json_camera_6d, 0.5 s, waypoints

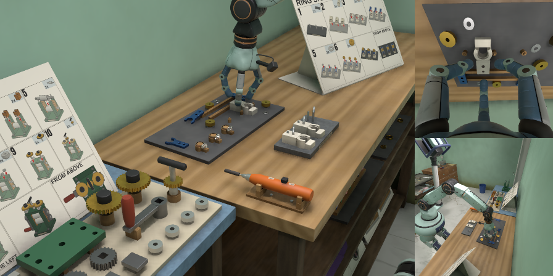R 87 -116 1384, -7 85 51, -91 15 -37, 45, tips 0 -31 147, 26 15 146, -26 15 146. Base. Camera 584, -2 -89 -46
{"arm": {"position": [0.087, -0.116, 1.384], "rotation": [0.398, 0.496, -0.771, -0.915, 0.153, -0.374], "gripper": 0.045, "thumb": [0.000, -0.031, 0.147], "index": [0.026, 0.015, 0.146], "middle": [-0.026, 0.015, 0.146]}, "base": [0.000, 0.000, 0.000]}

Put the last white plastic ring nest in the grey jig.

{"arm": {"position": [0.084, -0.098, 1.396], "rotation": [0.398, 0.497, -0.771, -0.915, 0.153, -0.374], "gripper": 0.045, "thumb": [0.000, -0.031, 0.147], "index": [0.027, 0.016, 0.146], "middle": [-0.026, 0.016, 0.146]}, "base": [0.000, 0.000, 0.000]}
